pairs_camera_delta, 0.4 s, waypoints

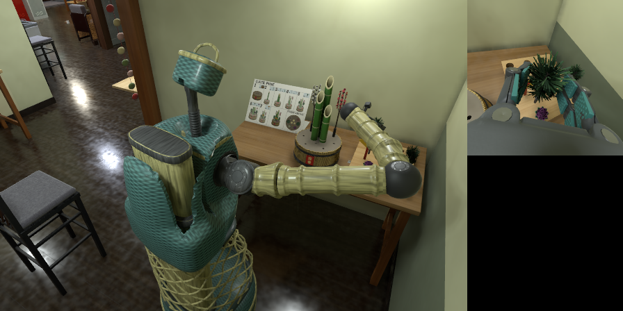R 692 -140 1454, 76 23 61, 43 53 -73, 59. Base. Camera 1020, -3 -80 -59

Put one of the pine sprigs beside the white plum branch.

position x=-138 y=-32 z=+1 rotation rx=+0.0 ry=+4.4 rz=+3.6 grip=-11 | base forward=+0 left=+0 turn_left=+0.0
